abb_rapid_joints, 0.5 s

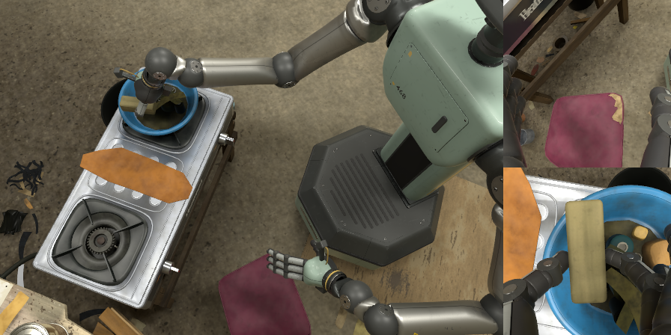R joints 30 15 4 86 17 -94 95, 680 -444 642, 37 -22 -90, -52 -86 0, 30, tips 0 -25 145, 23 80 144, 0 23 146, -23 78 145. L joints 4 42 -16 111 -64 -10 95, 454 120 559, 24 -72 -65, -93 3 -38, 126, tips 0 76 145, 23 -74 147, 0 -74 147, -23 -74 147. Torso joints 473. Camera 665 235 1703, -17 -32 -93, -91 42 2
T_ROB_R: MoveAbsJ [30.3,14.9,4.1,86.2,17.4,-94.1,95.1], vmax, fine, tool0;
T_ROB_R: g_MoveTo 30.1;
T_ROB_R: Set_thumb [0.0,-24.9,144.5];
T_ROB_R: Set_index [23.0,80.0,144.2];
T_ROB_R: Set_middle [0.0,22.9,146.3];
T_ROB_R: Set_ring [-23.0,78.5,145.2];
T_ROB_L: MoveAbsJ [4.0,42.4,-16.1,111.5,-64.1,-9.6,94.5], vmax, fine, tool0;
T_ROB_L: g_MoveTo 126.1;
T_ROB_L: Set_thumb [0.0,75.8,144.9];
T_ROB_L: Set_index [23.0,-74.1,146.5];
T_ROB_L: Set_middle [0.0,-74.1,146.5];
T_ROB_L: Set_ring [-23.0,-74.1,146.5];
Set_torso [473.4];

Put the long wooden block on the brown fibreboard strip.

T_ROB_R: MoveAbsJ [34.0,14.1,0.3,81.2,18.2,-92.4,97.2], vmax, fine, tool0;
T_ROB_R: g_MoveTo 15.2;
T_ROB_R: Set_thumb [0.0,-9.4,139.7];
T_ROB_R: Set_index [23.0,78.2,145.3];
T_ROB_R: Set_middle [0.0,-1.1,137.3];
T_ROB_R: Set_ring [-23.0,78.3,145.3];
T_ROB_L: MoveAbsJ [4.0,42.4,-16.1,111.4,-64.1,-9.6,94.5], vmax, fine, tool0;
